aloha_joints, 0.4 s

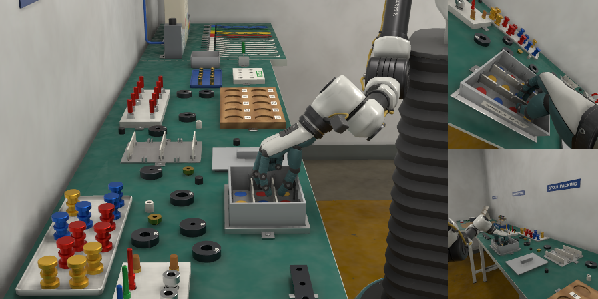R joints 29 -1 65 -41 -74 71, 572 -325 35, 8 -9 -99, 42 -90 11, 11, tips 15 34 124, 23 60 125, 6 60 125, -10 41 61, -21 39 55. Torso joints 379. Base. Camera 1681 34 551, -86 -37 -35, -39 92 0
[0.502, -0.022, 1.142, -0.715, -1.293, 1.233, 0.12, 0.015, 0.034, 0.124, 0.023, 0.060, 0.125, 0.006, 0.060, 0.125, -0.010, 0.041, 0.061, -0.021, 0.039, 0.055, 0.379, 0.000, 0.000, 0.000]

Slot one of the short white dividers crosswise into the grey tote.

[0.509, 0.002, 1.310, -0.668, -1.427, 1.108, 0.12, 0.014, 0.033, 0.124, 0.023, 0.060, 0.125, 0.006, 0.060, 0.125, -0.010, 0.041, 0.064, -0.021, 0.039, 0.057, 0.379, 0.000, 0.000, 0.000]
